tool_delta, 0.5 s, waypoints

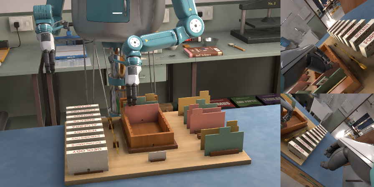R -351 448 1463, 0 100 0, 17 0 -99, 25, tips 15 27 125, 21 66 125, 4 67 125. L -51 572 1411, -2 100 -4, -9 4 99, 0, tips 16 -40 124, 20 -54 125, 5 -53 124. Base. Camera 690, -1 36 93, 100 3 0

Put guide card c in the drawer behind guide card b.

R500500500500500500501t500499499i500500500m500500500 L499499480500500500504t500504500i500496500m500497500 B500500500
